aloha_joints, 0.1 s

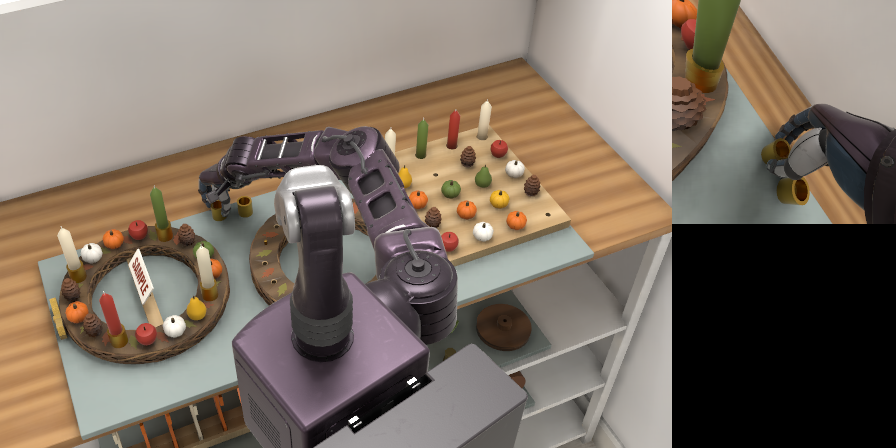R joints 84 30 -114 57 -103 31 -144, 669 -189 903, 0 0 -100, 99 12 0, 26, tips 13 19 105, 20 58 106, 5 59 105, -8 34 55, -18 33 50. Torso joints 722. Base. Camera -422 320 2074, 56 -41 -72, -60 -80 -1
[1.461, 0.519, -1.992, 1.003, -1.796, 0.539, -2.505, 0.33, 0.013, 0.019, 0.105, 0.020, 0.058, 0.106, 0.005, 0.059, 0.105, -0.008, 0.034, 0.055, -0.018, 0.033, 0.050, 0.722, 0.000, 0.000, 0.000]

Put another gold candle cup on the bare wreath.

[1.461, 0.519, -1.992, 1.003, -1.796, 0.539, -2.505, 0.12, 0.013, 0.023, 0.105, 0.020, 0.054, 0.106, 0.005, 0.054, 0.105, -0.008, 0.034, 0.055, -0.018, 0.032, 0.050, 0.722, 0.000, 0.000, 0.000]
